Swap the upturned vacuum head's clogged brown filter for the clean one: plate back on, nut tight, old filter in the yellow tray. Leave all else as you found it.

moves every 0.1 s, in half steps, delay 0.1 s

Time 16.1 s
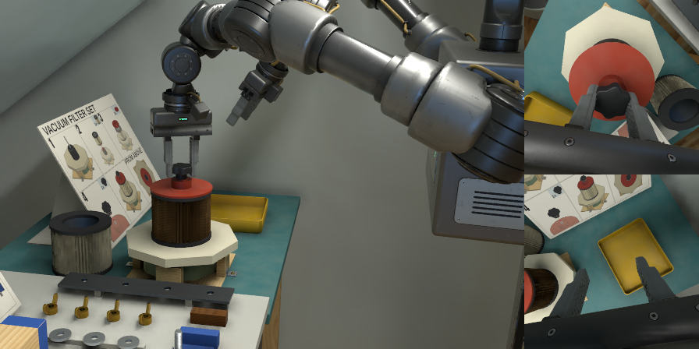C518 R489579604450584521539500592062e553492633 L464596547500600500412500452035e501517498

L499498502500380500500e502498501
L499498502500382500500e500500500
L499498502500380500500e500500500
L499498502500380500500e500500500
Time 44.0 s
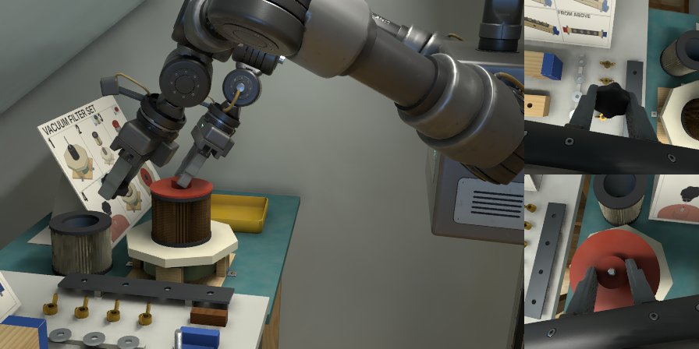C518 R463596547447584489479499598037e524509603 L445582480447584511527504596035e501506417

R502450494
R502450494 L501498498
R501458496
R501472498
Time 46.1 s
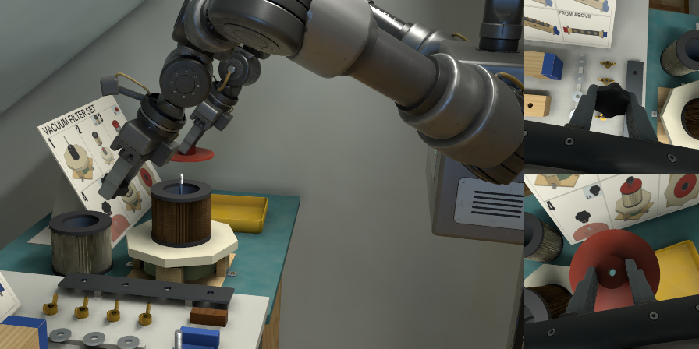C518 R461598602448583517532500595037e535511629 L445582480447584511527504596035e500506417

R498540609500530500500
R498538612502530501500e510546540
R498540612502532501500e508554539
R498542612500532500500
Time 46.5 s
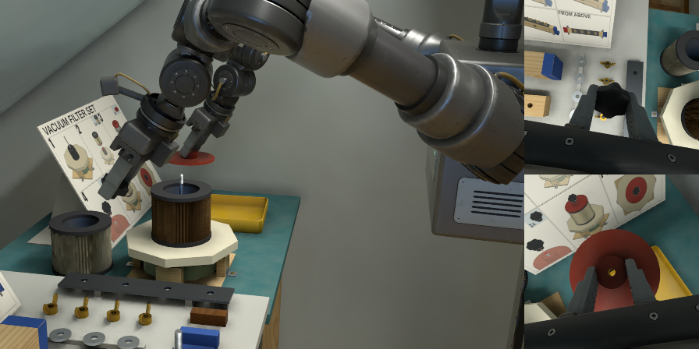C518 R460605622452583527549500587037e537521637 L445582480447584511527504596035e500506417

R498542612500532500500
R498540609502532501500
R498540609502532501500e503552518
R499544608502530501500
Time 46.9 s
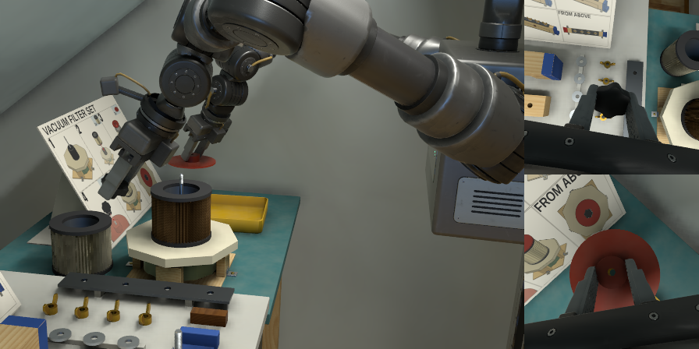C518 R460614645460584537568500573037e538531642 L445582480447584511527504596035e501506417

R499550602500528500500
R499568581500522500500
R498586554502516501500
R497590524502508501500
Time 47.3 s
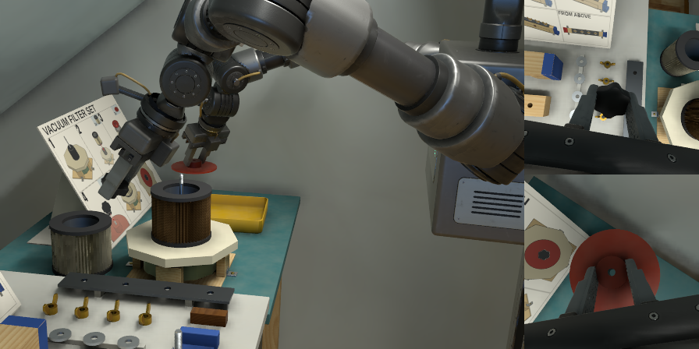C518 R460626665467584544580500560037e536543642 L445582480447584511527504596035e501506417

R498580506
R498560496
R500540497
R500520497
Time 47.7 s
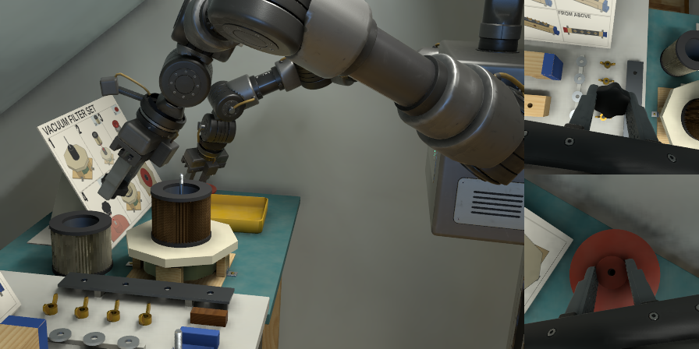C518 R459641667468583545582500558037e534552640 L445582480447584511527504596035e501506417

hold
hold
L500500500
hold
R500504500500500500512
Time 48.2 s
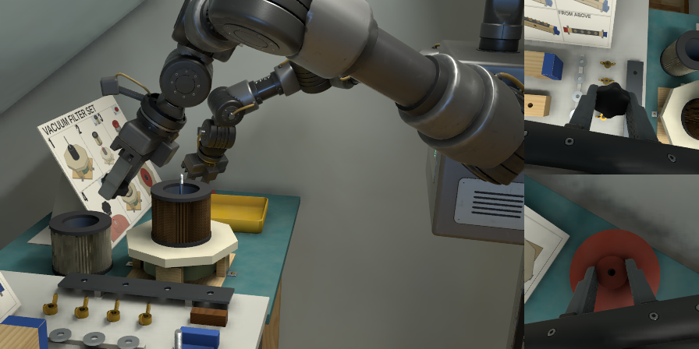C518 R459643666468583545582500558037e534553639 L445582480447584511527504596035e501506417

hold
hold
hold
R500486500
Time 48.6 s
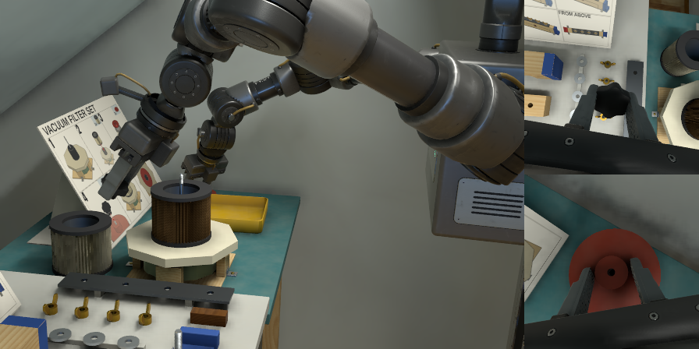C518 R459643667468583545582500558049e534553639 L445582480447584511527504596035e501506417

R500464500
R499438492499498502500
R501416477499494502500
R502414454500488500500e511432509
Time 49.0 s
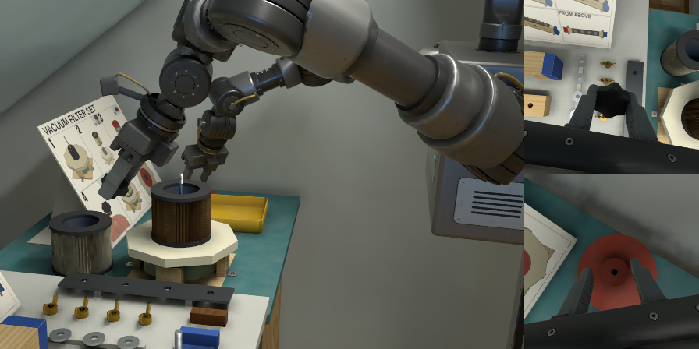C518 R459630664466583544580501560049e536546642 L445582480447584511527504596035e501506417

R502424425500482500500
R503442402500476500500
R501452392500472500500
R502456391500472500500
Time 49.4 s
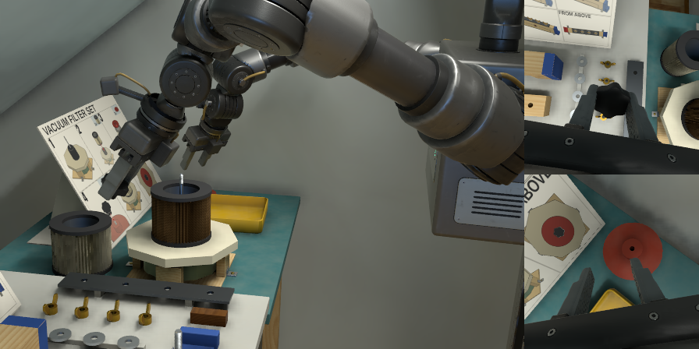C518 R460619647460583539570501571049e538535642 L445582480447584511527504596035e501506417

R502456391500472500500
R503456389500472500500e490462478
R503456389500472500500e488462474
R503456389500470500500e485462468
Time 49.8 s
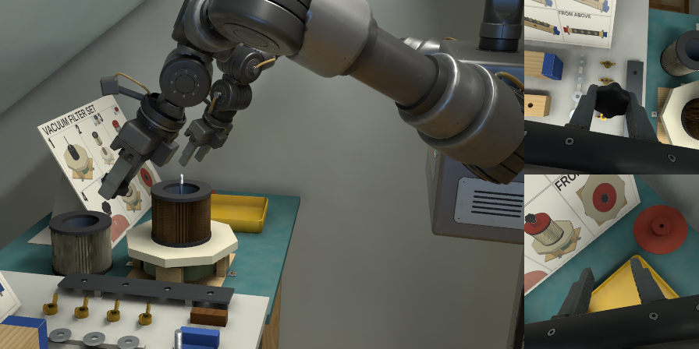C518 R460608621452582529552501585049e536527638 L445582480447584511527504596035e501506417

R505458390500472500500
R503456389500472500500
R503456386500472500500
R503456389500470500500
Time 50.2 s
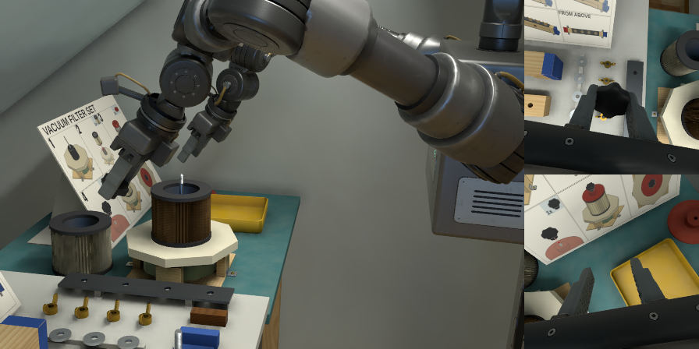C518 R461601601447582520536500593049e532520631 L445582480447584511527504596035e500506417

R505456390500472500500
R505456390500472500500e485464450
R505456388500472500500e485466447
R503456389500472500500e488466447
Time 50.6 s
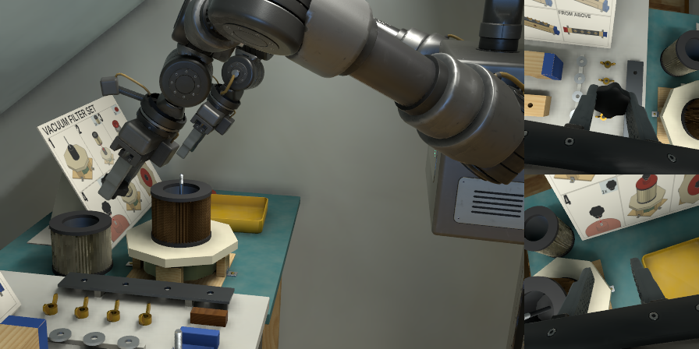C518 R462590576443582508514500599049e529513621 L445582480447584511527504596035e501506417

R505456388500472500500e488468447
R506458389499470502500e489472445
R506462386499470502500
R506482389500470500500
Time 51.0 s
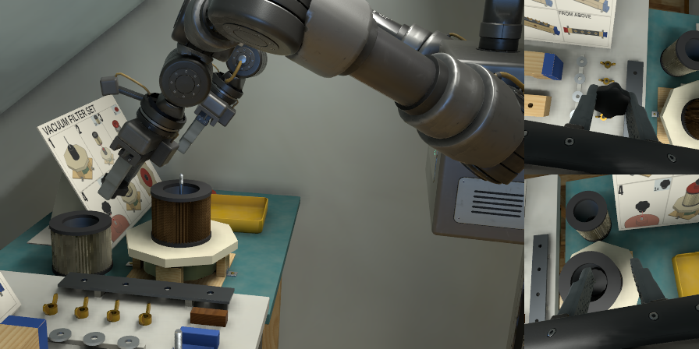C518 R463583555442582498496500600049e527508609 L445582480447584511527504596035e501506417

R505512390500472500500
R505550409500478500500
R503582439499484502500
R502596470e472560484
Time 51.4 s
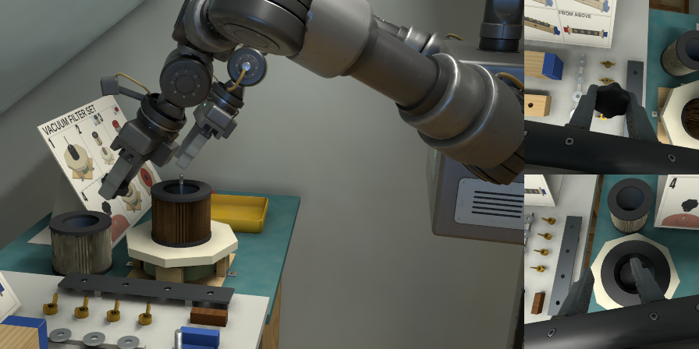C518 R464594536443582488480500598049e521514599 L445582480447584511527504596035e501506417

R501588490
R501568498500498500500
R503552500
R502532501
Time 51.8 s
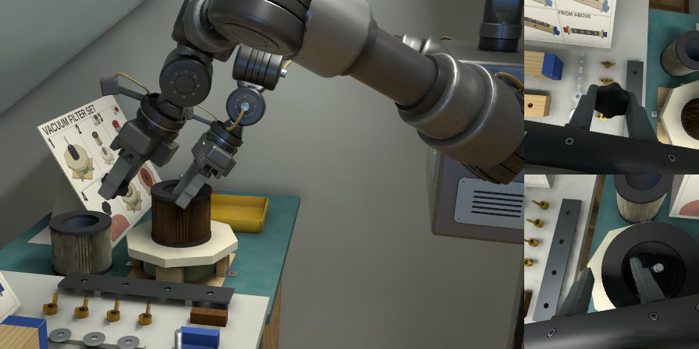C518 R464606535444582488478500598049e517524598 L445582480447584511527504596035e501506417

R502516501
hold
hold
R500498500
hold
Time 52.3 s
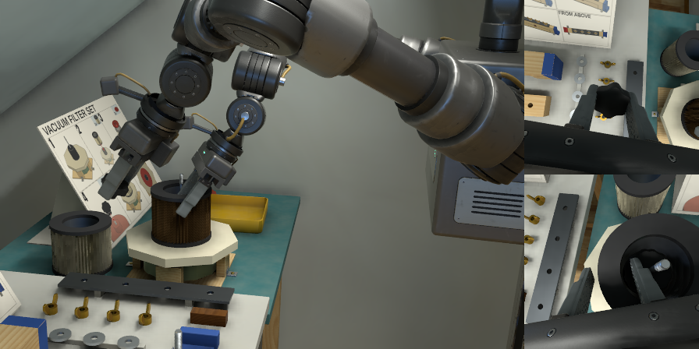C518 R464608535444582488478500598049e517525598 L445582480447584511527504596035e501506417

hold
R500500500500500500460
R500500500500500500460
R500500500500500500460
R500500500500500500466
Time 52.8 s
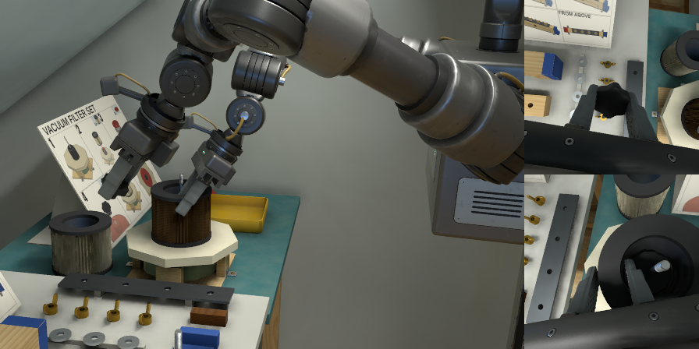C518 R464608536444582488478500598028e517525598 L445582480447584511527504596035e501506417

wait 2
R501496498
R501492498
R500486500
R500484500
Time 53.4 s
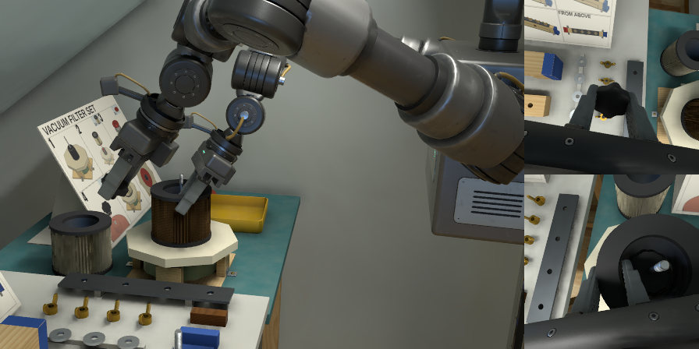C518 R464607536444582487479500598028e517524598 L445582480447584511527504596035e501506417

R501484498
R501486498
R500480500
R500466500
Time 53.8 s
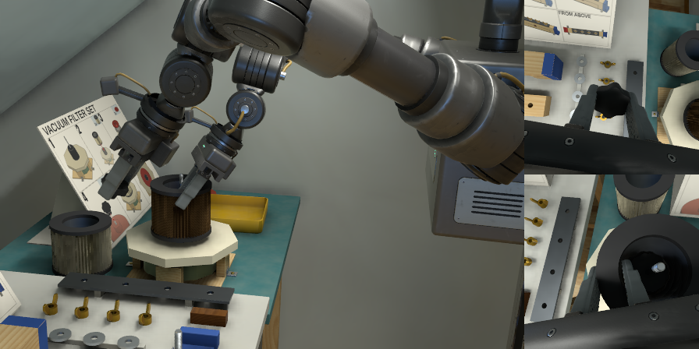C518 R464604536444582488478500598028e517522598 L445582480447584511527504596035e501506417

R500446500
R503424500
R503412500
R500406500e527436499
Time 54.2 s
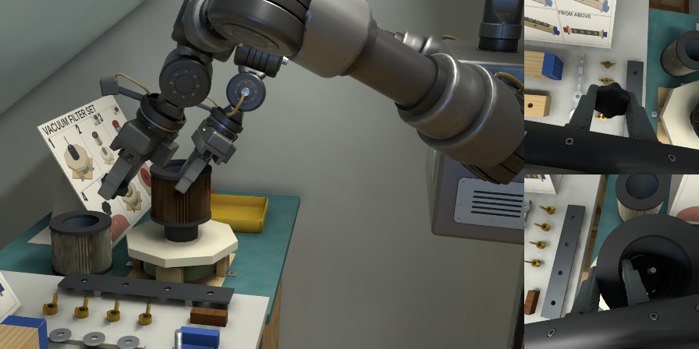C518 R464593535444582487478501598028e521514599 L445582480447584511527504596035e501506417

R499404502e530436496
R500402503e531438498
R503408515500506500500
R506414539500512500500
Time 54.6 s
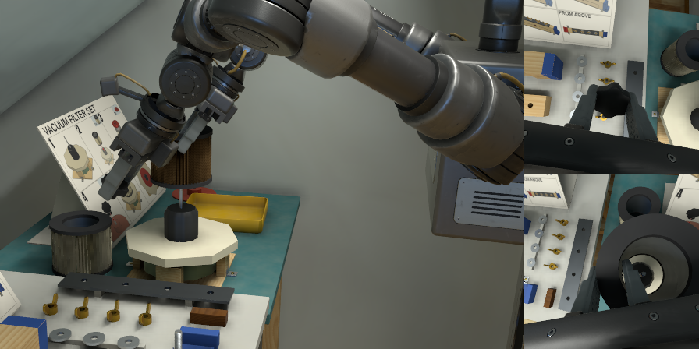C518 R464573536444582487479500598028e527501599 L445582480447584511527504596035e501506417

R509444569500520500500
R509492593502526501500
R510534604502528501500
R512552605500528500500e508520555
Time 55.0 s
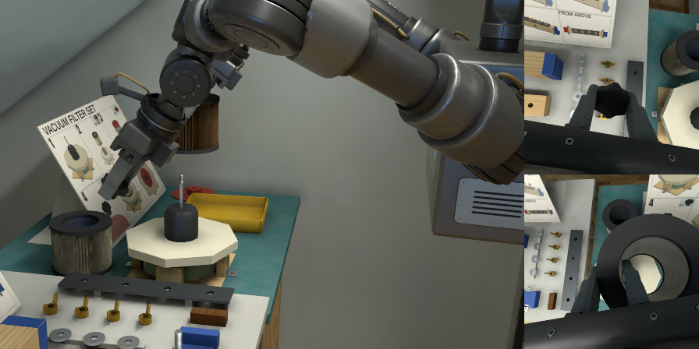C518 R466568554442581497496500600028e531499608 L445582480447584511527504596035e501506417

R512556603500528500500e508522552
R514556602501530498500
R516556601501530498500e511518542
R516556601500530500500e514510536
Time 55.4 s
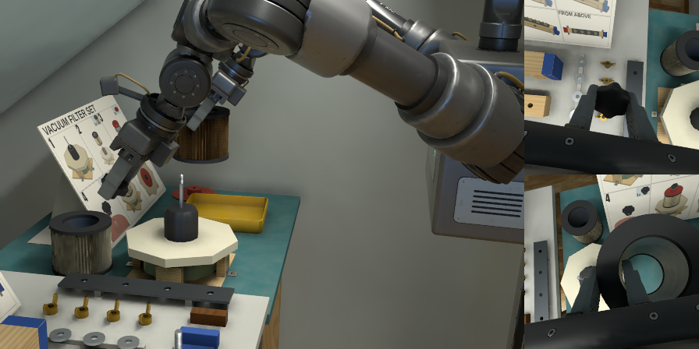C518 R468578572443582508514501599028e533503619 L445582480447584511527504596035e501506417

R513556601502528501500e513516537
R513556601503528500500e509528542
R516558601501528498500e509536545
R516558601500530500500e510538543
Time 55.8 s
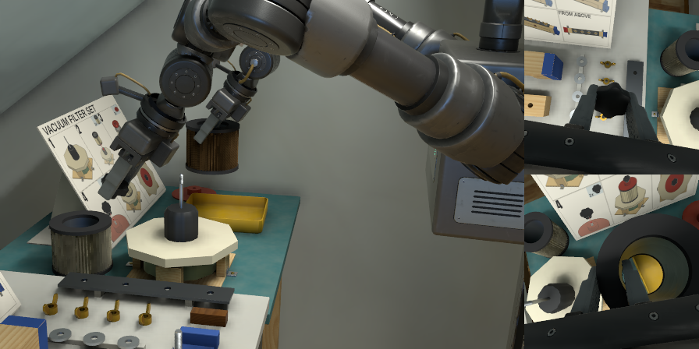C518 R471591595446582521536501593028e536509628 L445582480447584511527504596035e501506417

R513562588500526500500
R511572573503520500500
R508570546503514500500
R506560524
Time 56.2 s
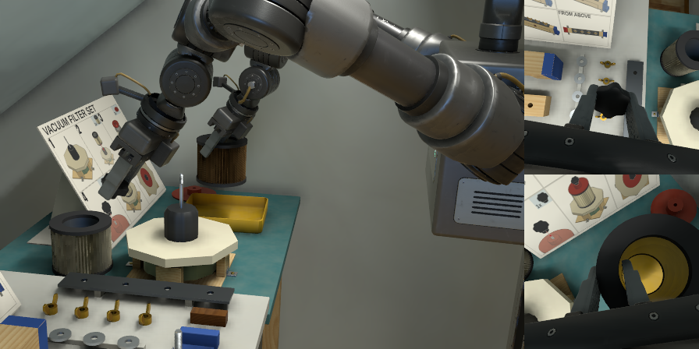C518 R473606611450582529550500587028e536519635 L445582480447584511527504596035e501506417

R502538507500502500500e492536509
R502516501
hold
hold
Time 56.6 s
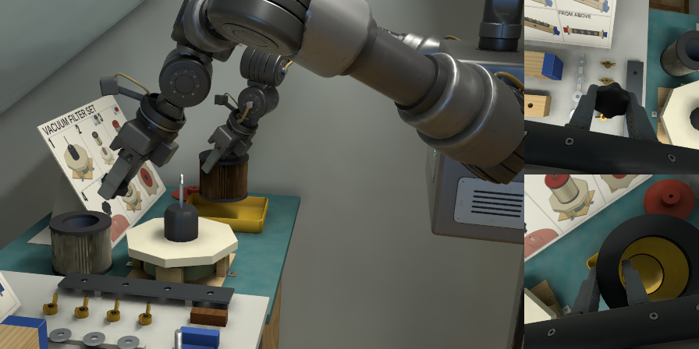C518 R474611612450582529551500586028e535523636 L445582480447584511527504596035e500506417

hold
hold
hold
R503522500
R504546501
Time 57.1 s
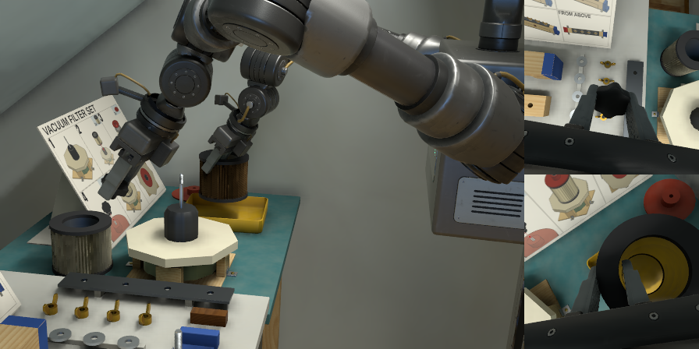C518 R474612612450582529551500586028e535524636 L445582480447584511527504596035e500506417

R503560503
R502558501
R503548500
R503534500
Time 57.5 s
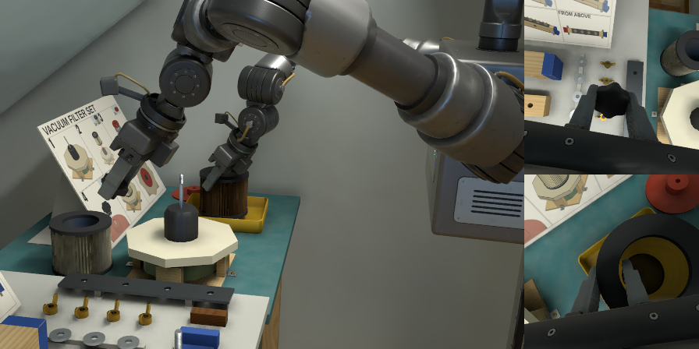C518 R474624612450582529551500586028e533533636 L445582480447584511527504596035e501506417

R501518498
hold
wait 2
R500502500500500500522
hold
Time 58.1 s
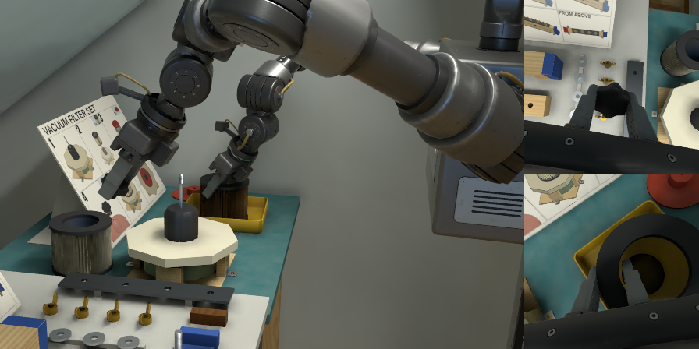C518 R474626612450582529551500586028e532535636 L445582480447584511527504596035e500506417

hold
hold
hold
hold
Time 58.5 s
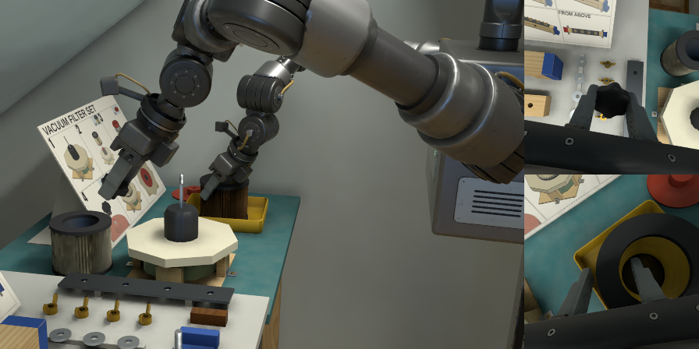C518 R474627612450582529551500586050e532535636 L445582480447584511527504596035e500506417

R502486501
R502464501e507470501
R495436496e510452498
R489412485500496500500e511438491
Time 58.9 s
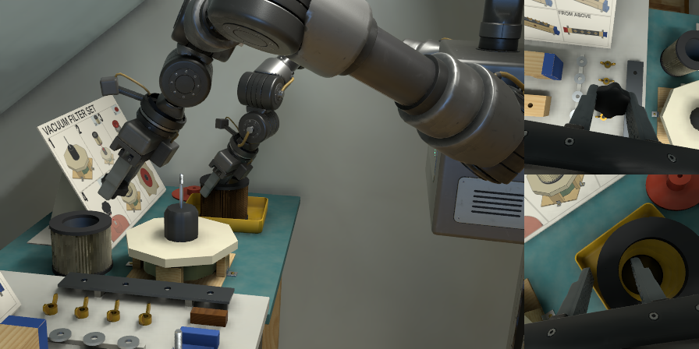C518 R474620612450582529551500586050e533530636 L445582480447584511527504596035e501506417

R472414462500488500500e503444481
R448440434500478503500e486466467
R431470414500470503500e471490454
R423486402500466503500e464502447
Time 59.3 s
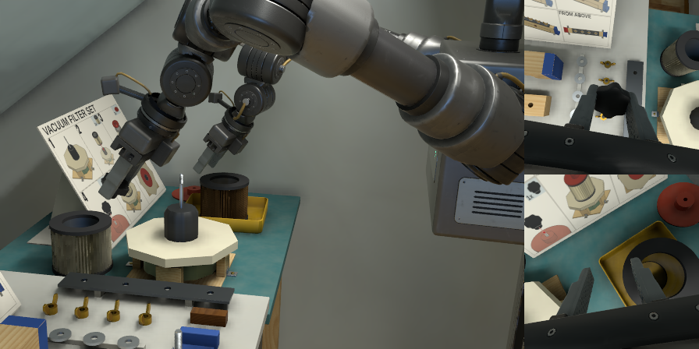C518 R465607600445581522538501592050e531522630 L445582480447584511527504596035e501506417

R423492402500466503500e464510447
R425492403499466504500e465512446
R425494400499466504500
R425494400500466506500
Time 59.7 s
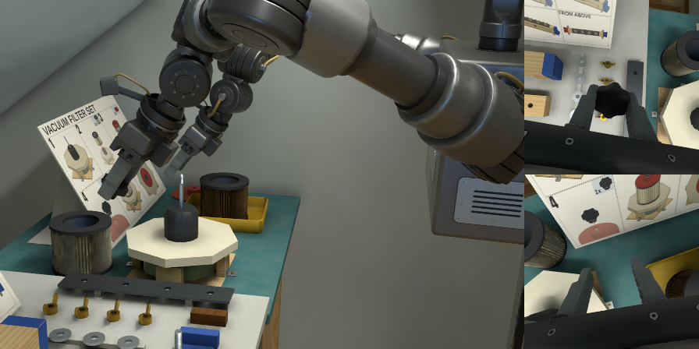C518 R451605583441580510518501598050e524524618 L445582480447584511527504596035e501506417

R425492400500466506500
R425492400499466504500
R425492400499466504500
R426492402499466504500
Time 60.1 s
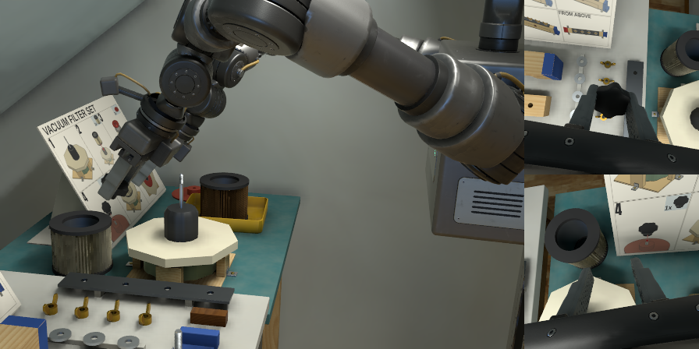C518 R435604562438579496494501600050e518528604 L445582480447584511527504596035e501506417

R428494403499466504500
R430494407499468504500
R440494419500472506500
R455494439502480504500
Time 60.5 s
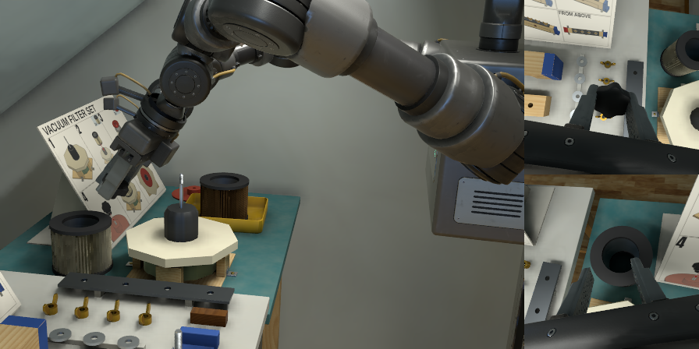C518 R421603543439577481472501596050e513534586 L445582480447584511527504596035e501506417

R473498464500488503500
R488498484499494502500
hold
hold
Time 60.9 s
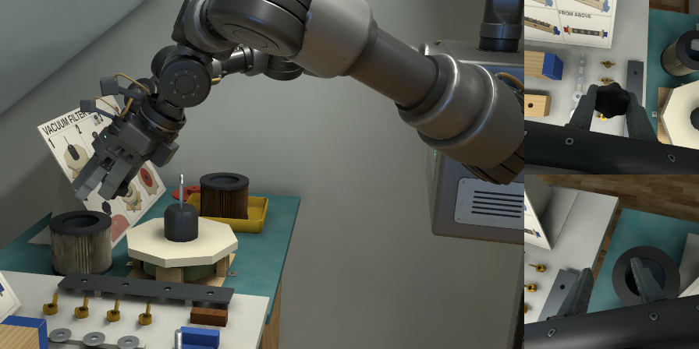C518 R416602536440576477464500593050e512536580 L445582480447584511527504596035e501506417

hold
R499522502
R497546500
R496574502
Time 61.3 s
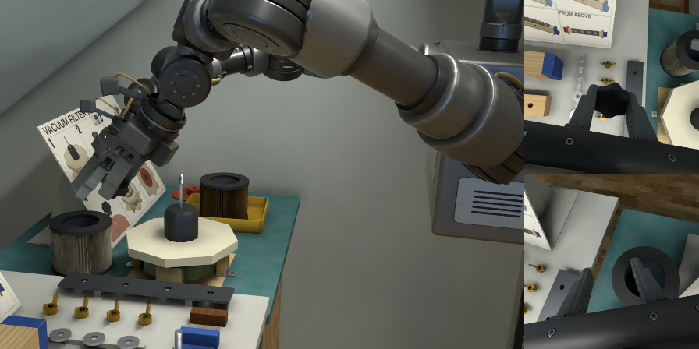C518 R416605536440576477464500593050e512540579 L445582480447584511527504596035e501506417

R495586503
R499580502
R500560500
R500542500
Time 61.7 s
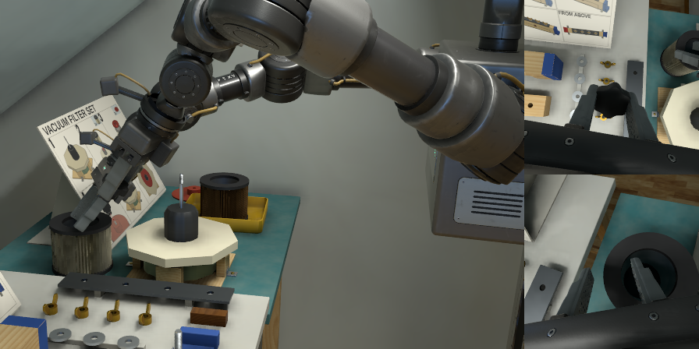C518 R415622536440576477464500593050e512551577 L445582480447584511527504596035e501506417

R500534500
R500520500
hold
hold
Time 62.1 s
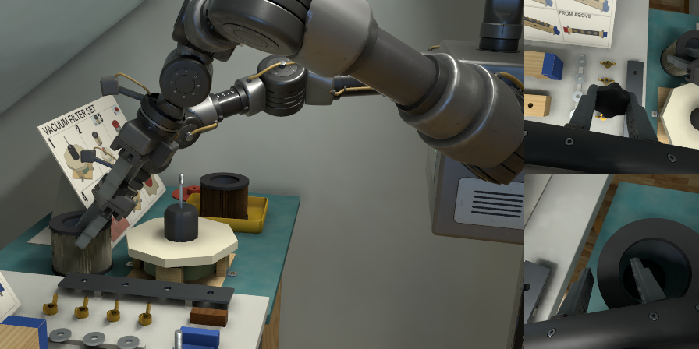C518 R415627536440576477464500593050e512554576 L445582480447584511527504596035e501506417

hold
hold
R500500500500500500460
R500500500500500500460
R501500498500500500460
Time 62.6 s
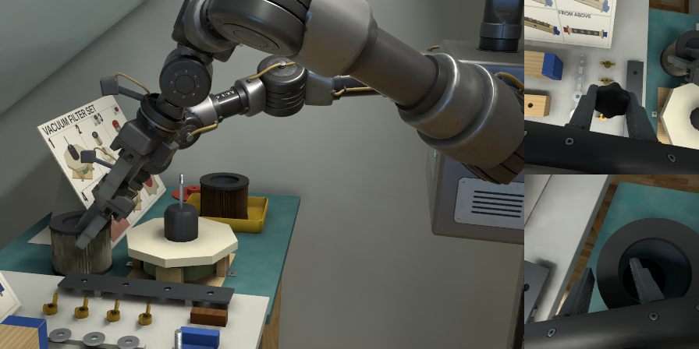C518 R415627536440576477464500593033e512554576 L445582480447584511527504596035e501506417

R503500500500500500467
R502496501
R500478500
R499454502
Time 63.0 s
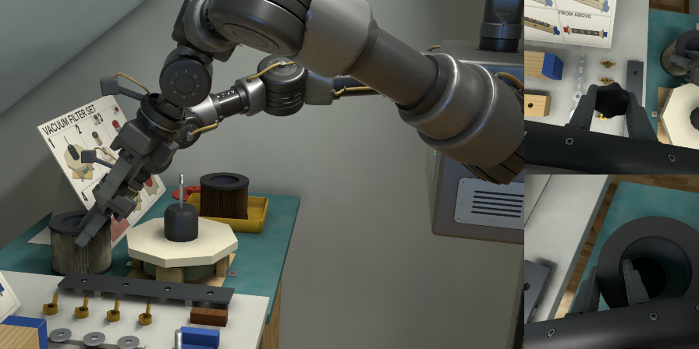C518 R415625536440577477464500593028e512553576 L445582480447584511527504596035e501506417

R499424502
R502404501e503426515
R503390500
R503388500
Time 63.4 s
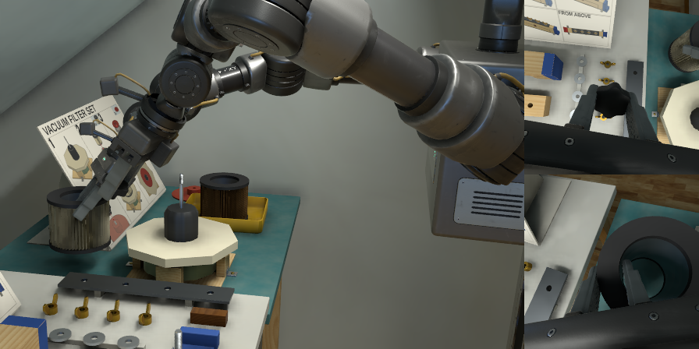C518 R415607537440576477464500593028e512540579 L445582480447584511527504596035e501507417

R506386500
R513388501
R531392501500502500500
R551400499500504500500
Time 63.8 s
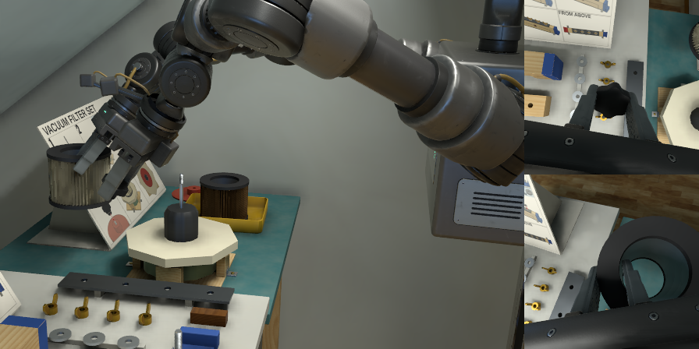C518 R419582536439576477465500594028e515524582 L445582480447584511527504596035e501506417

R569416499500506500500
R585432500500508500500
R599448499500508500500
R606462499501510498500e534438546
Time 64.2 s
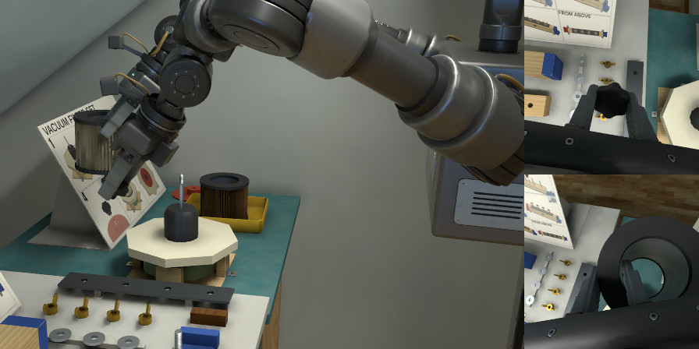C518 R434570536438576480470500595028e521509592 L445582480447584511527504596035e501506417

R609470499501510498500e535442536
R608480498501510498500e532452527
R603506497500508500500e523470520
R586536498500506500500
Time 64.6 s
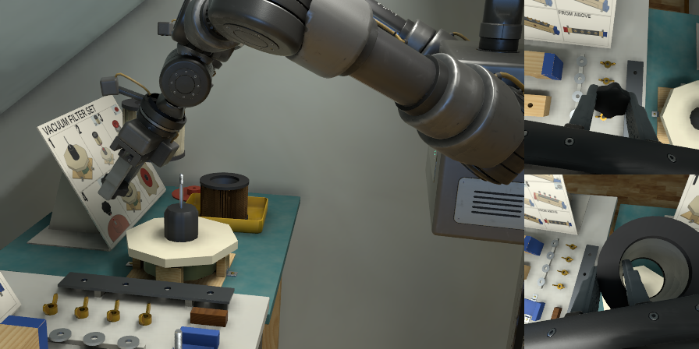C518 R458567536436576485477500597028e528500599 L445582480447584511527504596035e501506417

R554570499501504498500
R521590500
R503580500
R500558500
